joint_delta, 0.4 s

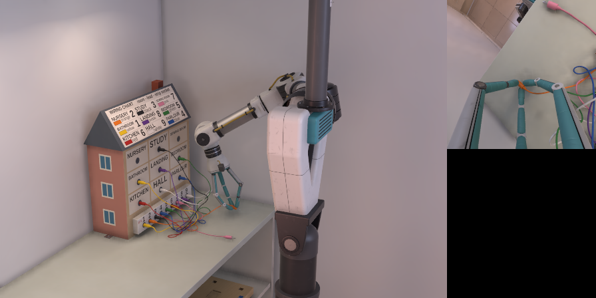R joints 78 64 -109 86 92 -79 13, 432 -522 37, -34 -4 -94, 93 13 -34, 10, tips 0 -14 198, 9 5 199, -9 5 199. Torso joints 521. Base. Camera -472 1439 1011, 41 -85 -33, -90 -43 -1

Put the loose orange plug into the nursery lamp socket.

R552550531595487449484490t500507498i488495496m511494496 B500500500
